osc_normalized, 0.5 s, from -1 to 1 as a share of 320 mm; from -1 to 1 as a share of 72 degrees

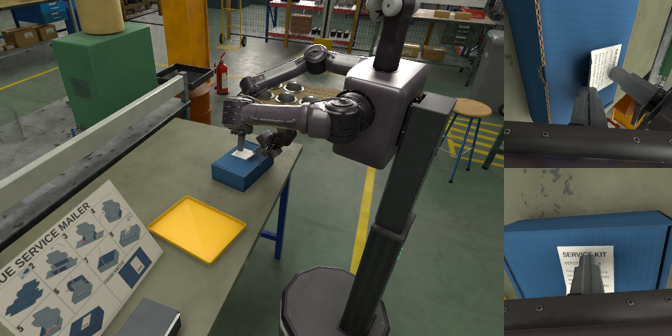R 578 19 957, -7 20 -98, 6 -98 -21, 0. L 498 9 966, 72 -9 -69, 70 5 72, 0. Base. Camera -204 1014 1742, 48 -66 -58, -80 -60 3

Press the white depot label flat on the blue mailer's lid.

[-0.002, 0.002, -0.023, 0.000, 0.000, 0.000, 0.97, 0.000, 0.000, 0.000, 0.000, 0.000, 0.000, 0.40, 0.000, 0.000, 0.000]
